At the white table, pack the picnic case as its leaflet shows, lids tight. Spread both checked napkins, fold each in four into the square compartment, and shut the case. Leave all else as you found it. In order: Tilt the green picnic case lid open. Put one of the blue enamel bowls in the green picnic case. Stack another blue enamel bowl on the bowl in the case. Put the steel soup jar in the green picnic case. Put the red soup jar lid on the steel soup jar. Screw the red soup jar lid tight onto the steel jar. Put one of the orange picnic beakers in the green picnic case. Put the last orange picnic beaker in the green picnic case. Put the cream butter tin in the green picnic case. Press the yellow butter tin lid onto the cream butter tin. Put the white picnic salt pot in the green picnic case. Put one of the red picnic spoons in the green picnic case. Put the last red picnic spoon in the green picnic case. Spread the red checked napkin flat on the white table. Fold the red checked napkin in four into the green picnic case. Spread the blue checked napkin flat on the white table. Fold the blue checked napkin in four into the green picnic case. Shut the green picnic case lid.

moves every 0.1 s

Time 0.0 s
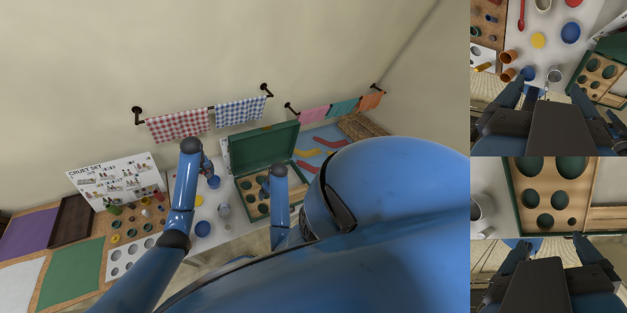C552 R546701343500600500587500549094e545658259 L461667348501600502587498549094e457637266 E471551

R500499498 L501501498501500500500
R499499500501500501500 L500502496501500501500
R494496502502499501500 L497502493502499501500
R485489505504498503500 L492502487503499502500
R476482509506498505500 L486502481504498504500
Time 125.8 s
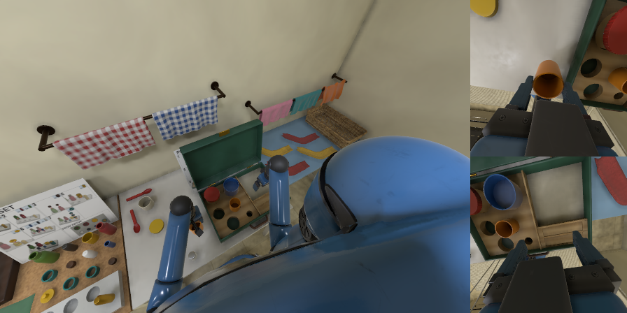C552 R537684349492599515587500549094e545658261 L455700306500600500587500549061e452657222 E471551

L537501529
L537502528
L538502527
L535507524501500498495
L525509516
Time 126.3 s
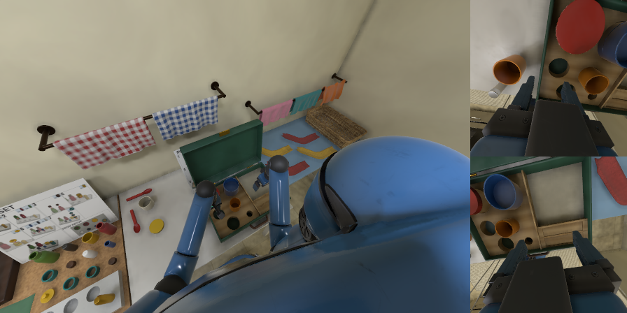C552 R537684349492599515587500549094e545658261 L472701321500600499587500549056e459653239 E471551

L512505506
hold
L499500497501500500495
hold
L501501498500500500495
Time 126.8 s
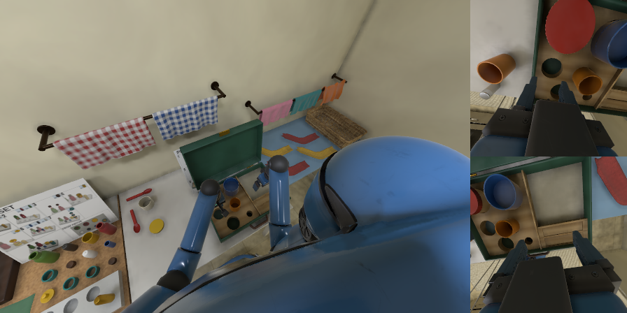C552 R537684350492599515587500549094e545658261 L477703324501600500587499549046e460652241 E471551

hold
R500500499 L500500498500500500495
L500499498
R501500498 L501500498500500500495
hold
